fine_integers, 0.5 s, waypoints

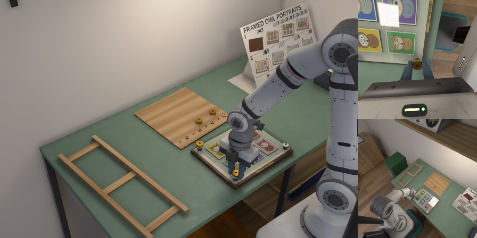R 347 105 51, 0 0 -100, -98 -22 0, 24. Base. Camera -319 810 1032, 63 -46 -63, -58 -81 0
34686,10486,5104,24491,-19645,-16,2436,0,0,0

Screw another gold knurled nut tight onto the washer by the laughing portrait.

34693,10487,5193,15130,-27514,-27,3936,14,0,0
